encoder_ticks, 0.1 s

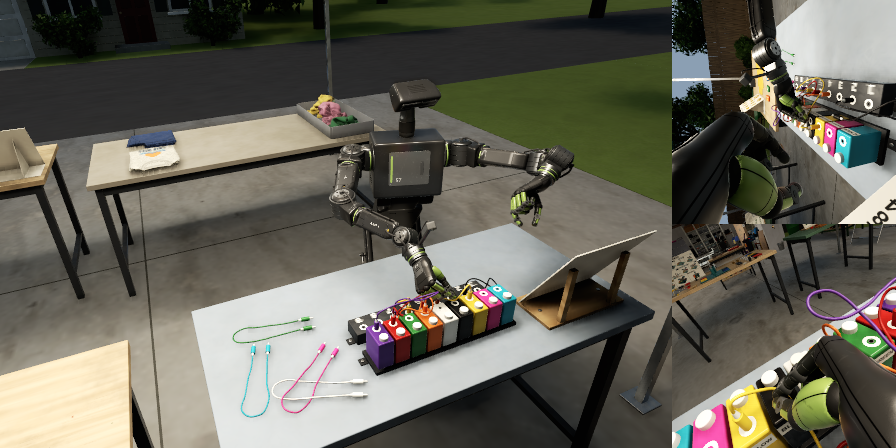R joints 81 14 -82 54 49 -31 102, 756 4 122, 35 74 -57, 91 -42 -1, 0, tips 13 41 123, 17 49 125, 6 45 63, -10 42 56, -22 42 51. L joints 94 49 -68 72 113 -66 -90, 631 244 276, 71 -9 -70, 13 99 -1, 13, tips 15 -27 124, 15 -67 125, 6 -44 74, -10 -40 66, -22 -39 60. Torso joints 359. Base. Camera 1755 -350 935, -87 3 -49, 5 100 -4
2970,2209,1110,2666,2609,1693,3213,0,13,41,123,17,49,125,6,45,63,-10,42,56,-22,42,51,3123,2605,1278,2869,3332,1294,1021,13,15,-27,124,15,-67,125,6,-44,74,-10,-40,66,-22,-39,60,359,0,0,2048

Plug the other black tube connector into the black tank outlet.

2970,2209,1110,2665,2609,1693,3213,0,18,62,114,21,28,114,6,45,64,-10,42,57,-21,42,52,3123,2605,1278,2868,3332,1294,1021,13,15,-27,124,15,-67,125,6,-44,73,-10,-40,66,-21,-39,59,359,0,0,2048
